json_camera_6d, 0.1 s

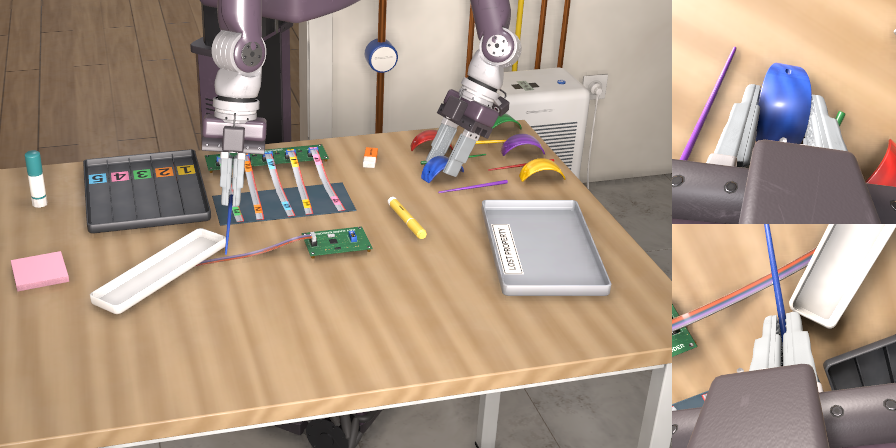R -162 -43 1642, -8 97 24, -100 -6 -7, 6. L 190 -108 1880, -42 88 19, -55 -42 72, 39. Camera 879, 1 -86 -50
{"right": {"position": [-0.162, -0.043, 1.642], "rotation": [0.053, 0.246, -0.968, -0.996, -0.061, -0.070], "gripper": 0.006}, "left": {"position": [0.190, -0.108, 1.880], "rotation": [-0.722, -0.200, -0.662, -0.547, -0.421, 0.724], "gripper": 0.039}}

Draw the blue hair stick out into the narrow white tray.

{"right": {"position": [-0.178, -0.036, 1.635], "rotation": [-0.099, 0.200, -0.975, -0.987, -0.148, 0.070], "gripper": 0.006}, "left": {"position": [0.190, -0.108, 1.880], "rotation": [-0.722, -0.200, -0.662, -0.547, -0.421, 0.724], "gripper": 0.029}}
